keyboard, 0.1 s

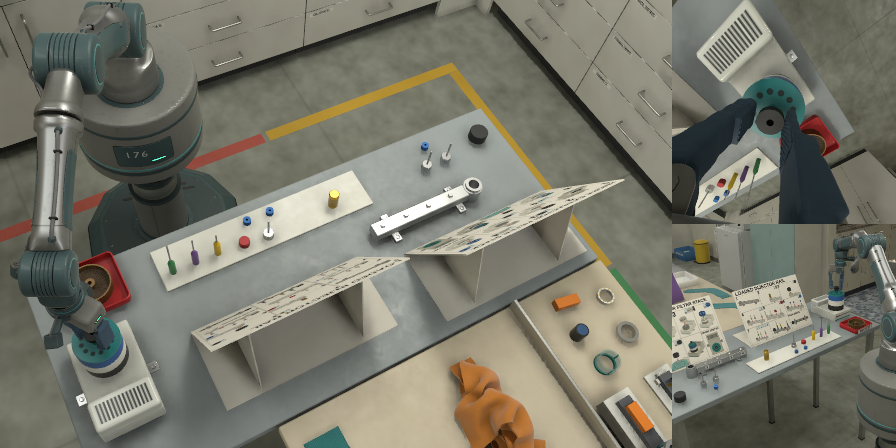R -362 1262 473, 0 100 0, -90 0 43, 36. Base. Camera 1444, 8 86 50, 100 -9 0

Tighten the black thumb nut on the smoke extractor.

> r1 x34
